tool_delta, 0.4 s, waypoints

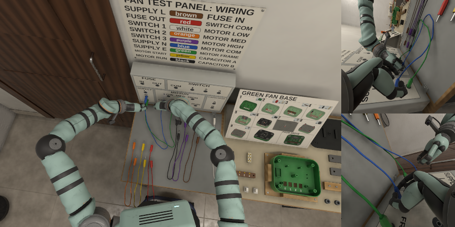R -49 1093 458, 4 90 43, -100 0 10, 4, tips 17 27 90, 15 50 93, 6 37 53. L -156 1043 438, 22 83 51, -98 17 14, 10, tips 14 -23 91, 14 -56 92, 5 -36 62. Base. Camera 1146, 0 93 36, 100 0 0

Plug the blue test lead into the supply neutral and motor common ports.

R518498488500500500502t499500500i499503500m500500505 L500500499500500500501t500501500i500500500m500500500 B500500500
